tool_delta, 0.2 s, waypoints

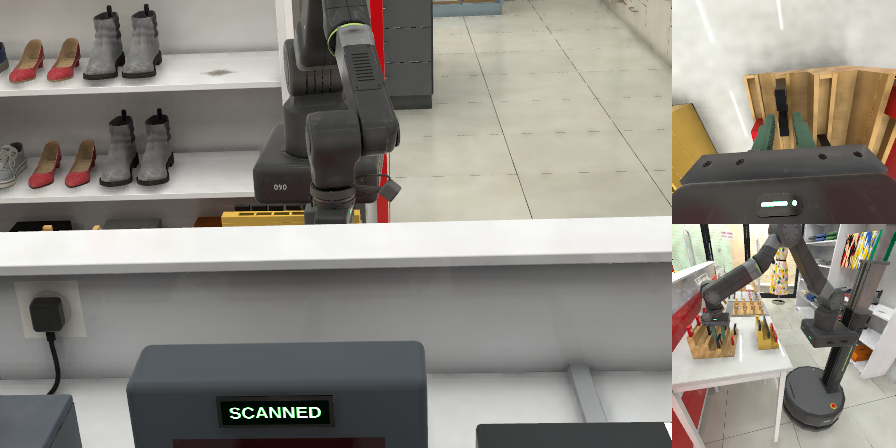R -30 670 1350, 0 100 0, -12 0 -99, 26. Base. Camera 751, -2 40 92, 100 5 0

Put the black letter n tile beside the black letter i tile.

R500500500500501500500 B500500500
